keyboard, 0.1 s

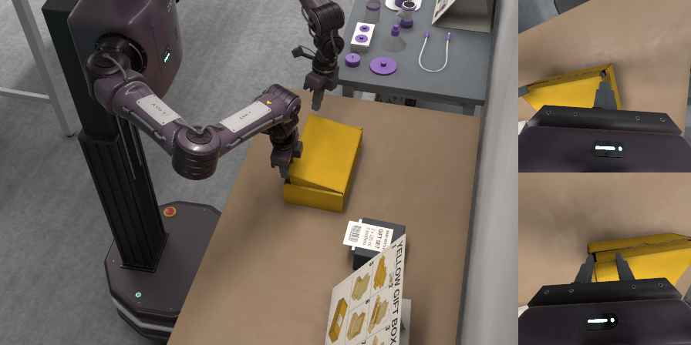R 0 1338 1216, 5 98 17, 28 -18 94, 40. L 90 1321 1435, -16 98 -12, 58 20 79, 0. Base. Camera 1456, -4 74 67, 100 6 0

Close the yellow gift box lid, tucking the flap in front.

L> a2 s4 i1 q6 j2
